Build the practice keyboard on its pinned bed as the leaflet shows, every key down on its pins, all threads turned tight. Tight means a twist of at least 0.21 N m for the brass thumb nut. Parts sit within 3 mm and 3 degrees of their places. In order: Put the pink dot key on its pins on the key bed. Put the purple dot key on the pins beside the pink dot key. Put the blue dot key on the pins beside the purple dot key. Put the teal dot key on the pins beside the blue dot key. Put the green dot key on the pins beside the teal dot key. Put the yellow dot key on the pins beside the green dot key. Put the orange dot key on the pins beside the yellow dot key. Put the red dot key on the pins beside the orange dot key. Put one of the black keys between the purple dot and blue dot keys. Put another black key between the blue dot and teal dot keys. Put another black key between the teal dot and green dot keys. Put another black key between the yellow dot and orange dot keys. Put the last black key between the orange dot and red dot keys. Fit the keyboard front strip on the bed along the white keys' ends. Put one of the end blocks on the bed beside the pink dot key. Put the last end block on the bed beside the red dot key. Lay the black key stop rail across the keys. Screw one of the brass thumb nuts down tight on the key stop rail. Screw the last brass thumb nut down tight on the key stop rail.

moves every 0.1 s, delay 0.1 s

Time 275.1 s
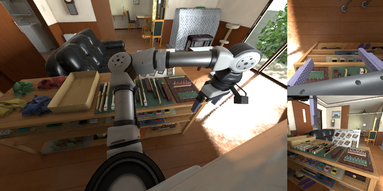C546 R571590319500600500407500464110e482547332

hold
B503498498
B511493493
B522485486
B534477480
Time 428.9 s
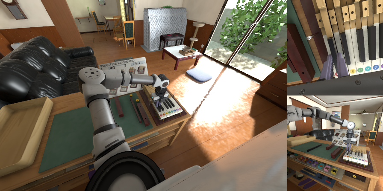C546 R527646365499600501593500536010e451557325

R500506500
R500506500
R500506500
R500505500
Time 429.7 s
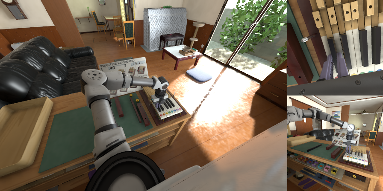C546 R528651365499600501593500537010e452560326

hold
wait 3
R499501500499500500510
R499501500499500500505
hold
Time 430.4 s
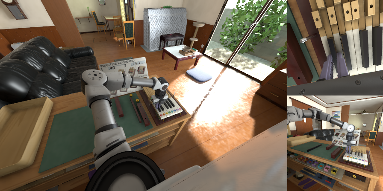C546 R528651365499600500593500537010e452560326

R500501500500500500500
hold
hold
hold
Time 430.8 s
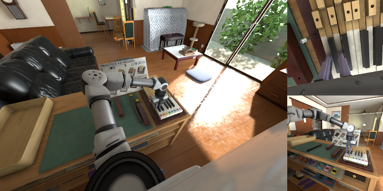C546 R527651365499600500593500537015e452560326

hold
R500489500
R499478500500502500509
R495470502500512500500
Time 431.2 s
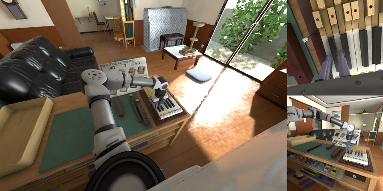C546 R527646365499600500594500534015e451558325

R490472505500523500500
R484480509500530500500
R478490512500532500500
R476497512499533500500
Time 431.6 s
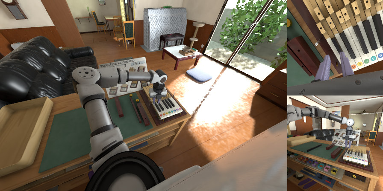C546 R520639368500600501600500494024e447556322

R476499512499534500500
R478500512500534500500
R479500511500534500500
R479500511500534500500
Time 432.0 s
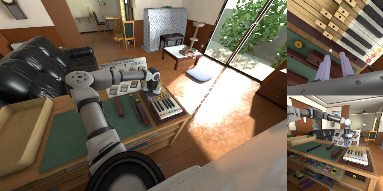C546 R512639372500600500589500454024e442559319

R480500511500534500500
R480501510500534500500
R480500510500534500500
R481500510500534500500
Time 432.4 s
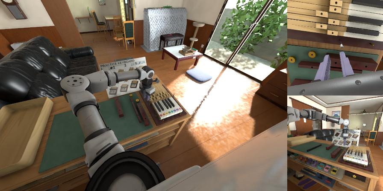C546 R503639377500600500552500415024e438561317

R481500510500533500500
R481501510500534500500
R480501510500534500500
R480501510500534500500
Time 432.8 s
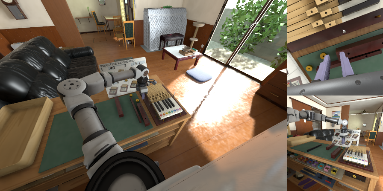C546 R495639381500600500508500400024e435564315

R480501510500533500500
R481501511500534500500
R480502511500534500500
R479503511500534500500
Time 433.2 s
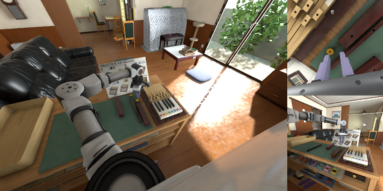C546 R488640385500600500467500406024e433566314

R478504511501534500500
R478506512501534500500
R478508512500534500500
R478513512500533500500
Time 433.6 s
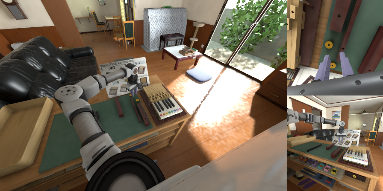C546 R479642390500600500427500431024e432570313

R479517511500532500500
R485519507500526500500
R493517504500518500500
R498511501501509500500
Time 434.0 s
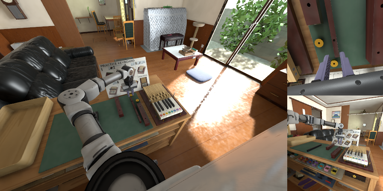C546 R473649393500600499408500462024e432575313

hold
hold
hold
hold
R500508500500499501500
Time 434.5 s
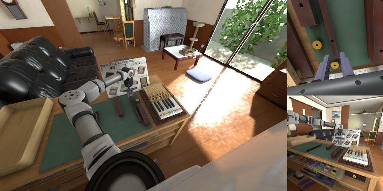C546 R473650393500600500407500464024e431575313

R499516500499498501500
R500522500
R499521500
R500518499
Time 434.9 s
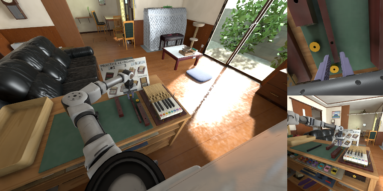C546 R473657393499600499407499463024e432579314

R500513500
R500508500
hold
hold
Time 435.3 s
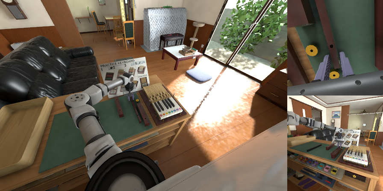C546 R472661393499600499407499463024e433581314

hold
R500500500500500500476
hold
hold
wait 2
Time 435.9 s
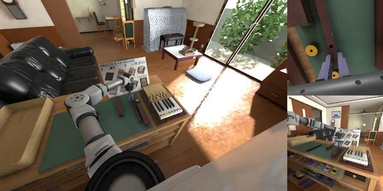C546 R472661393499600499407499463013e433581314

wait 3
R500488500
R500475500
R501462499500498500500
R504457496500495500500
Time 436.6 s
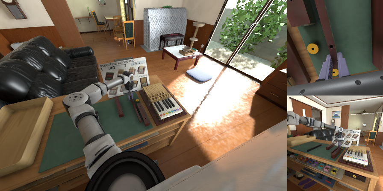C546 R472655393499600500407499463013e432576313

R510460489500490500500
R520468480500484500500
R531480469500477500500
R540488460499471500500
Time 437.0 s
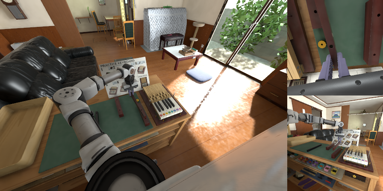C546 R478640387499600500415499447013e430567310

R544495456499467499500
R543499457499466499500
R542501458499465499500
R542501459499465500500
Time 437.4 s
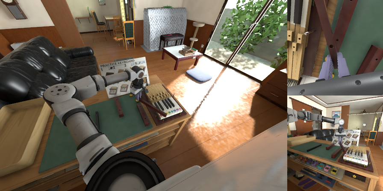C546 R495638370500600500447500415013e430563309

R542501459500465500500
R543502458500465500500
R544504457500465499500
R544507457499467499500
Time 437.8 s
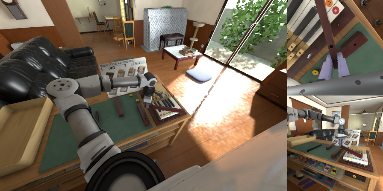C546 R513638353499600500494500400013e435559313

R539511461499472499500e519504517
R532515468500478499500
R521517479500486499500
R511516490500492500500
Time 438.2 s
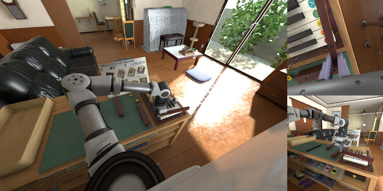C546 R527643338500600500530500405013e442561320

R504510497500496500500
hold
hold
R500499500500500499500
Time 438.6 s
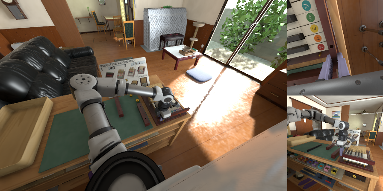C546 R529647337500600500535500406013e444562321

hold
hold
R500501501
R500502501500498500500
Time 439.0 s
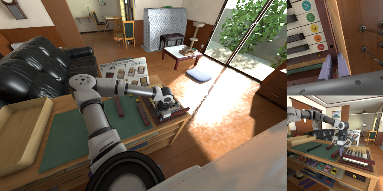C546 R529647337500600500535500406013e443562321

R501503501
R501504501
R500505500
R500506500
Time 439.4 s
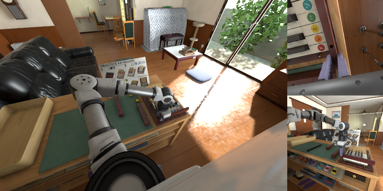C546 R529648337500600500536500407013e444563321

R500506500
R500506500
R500505500
R500505500
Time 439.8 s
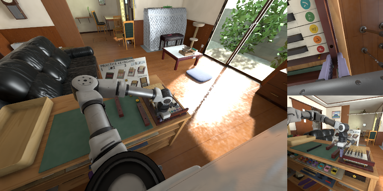C546 R529651337500600500536500407013e444564322

R500505500
R500506500
R500506500
R500506500
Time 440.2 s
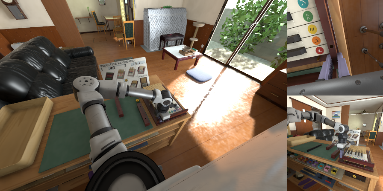C546 R529653337500600500536500407013e444566322

R500505500
R500505500
R500505500
R500506500
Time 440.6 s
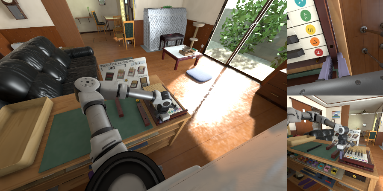C546 R529655337500600500536500407013e444567322

R500506500
R500506500
hold
R500502500
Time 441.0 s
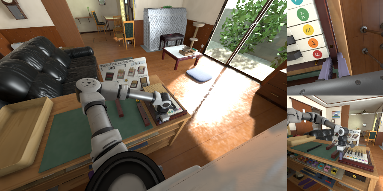C546 R529658337501600500536500407013e444568323

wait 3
R500500500500500500510
R500500500500500500508
hold
hold
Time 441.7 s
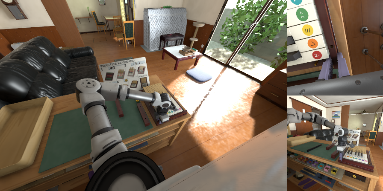C546 R529658337501600500536500407013e444568323

hold
hold
hold
hold
R500490500
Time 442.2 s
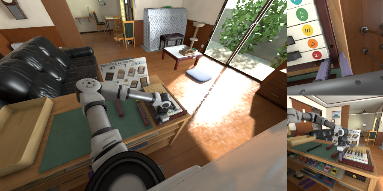C546 R529658337501600500536500407021e444568323

R500479500500499500524
R498469501500494500500
R496467501499487500500
R490472504499478500500
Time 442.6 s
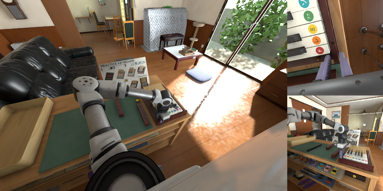C546 R529649337501600500541500409031e443562320

R485482506500472501500
R480491508500468501500
R480497509500468500500
R480499509500468500500
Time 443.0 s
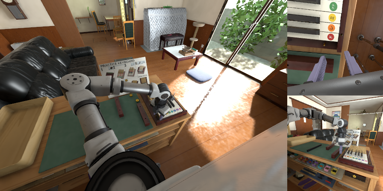C546 R523642340500600500573499432045e437558315

R481500509500468500500
R481500508500468500500
R481501508500468500500
R480501508500468501500
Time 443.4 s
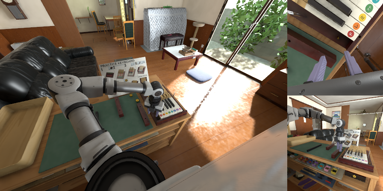C546 R515642344501600500596499471045e433557311

R480500509500468501500
R478500510500468500500
R477501510500470500500
R481503508500477500500
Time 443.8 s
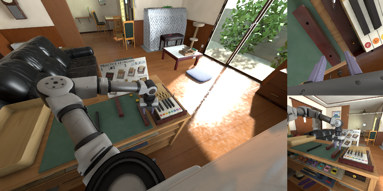C546 R506642347500600500599500516045e429555306

R488504506500485500500
R494504503500493500500
hold
hold
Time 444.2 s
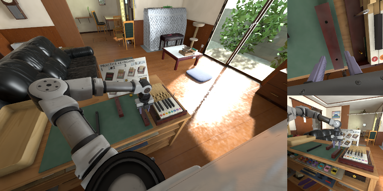C546 R501644349500600500594500534045e428555305

hold
R500508500
R499516500500499500500
R499521499
R499521500
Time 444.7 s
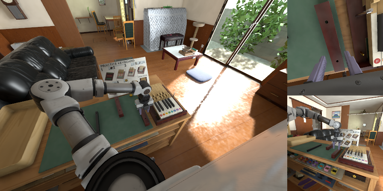C546 R501649349500600500594500535045e428558306

R500518500
R500514500
R500507500
hold
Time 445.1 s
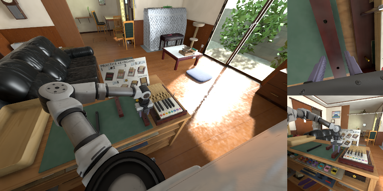C546 R501655349500600500594500535045e428561307

hold
hold
R500500500500500500460
R500500500500500500460
R500500500500500500460
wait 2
R500500500500500500465
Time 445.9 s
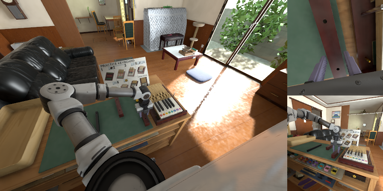C546 R501655349500600500594500535034e428561307

hold
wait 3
R500491500
R500481500
R504467501
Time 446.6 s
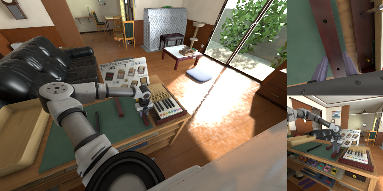C546 R501651349500600500594500535034e428559306

R509457503
R518454506
R526457510
R536464514500500501500
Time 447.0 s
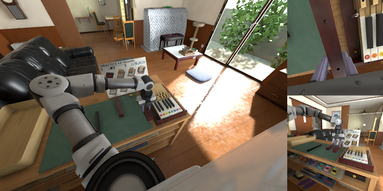C546 R508634352500600500594500535034e432551307

R545471517
R553479520
R558485522
R561492523
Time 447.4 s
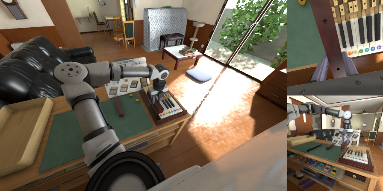C546 R531624360499600499594501535034e448548320

R562497523
R562500524
R561501524
R556503522
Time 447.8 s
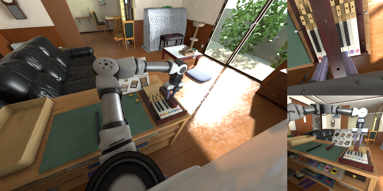C546 R553624369499600499594501535034e472551331

R549505519
R539507516
R531508513
R520510508
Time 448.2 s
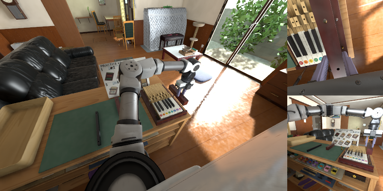C546 R570627375499600499594501535034e490556335

R510511505
R503507502
hold
hold
